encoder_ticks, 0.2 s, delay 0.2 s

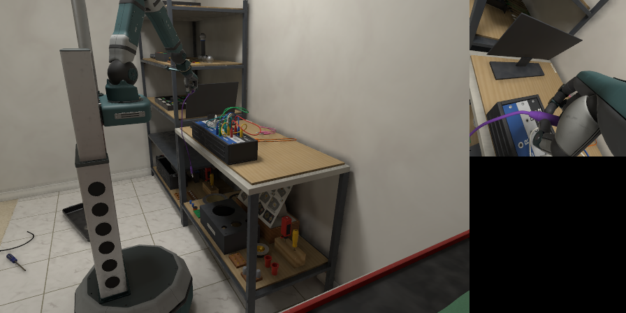R joints -37 14 130 -3 0, 436 297 1069, 3 2 -100, 81 59 3, 2, tips 18 34 106, 19 58 108, 6 45 63. Torso joints 734. Base. Camera -73 -1338 1339, 40 85 -35, 91 -42 0
1632,2209,3525,2014,2051,2,18,34,106,19,58,108,6,45,63,734,0,0,2048

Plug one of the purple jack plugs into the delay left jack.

1696,2383,3369,1992,2050,0,19,41,104,20,50,104,6,45,63,734,0,0,2048
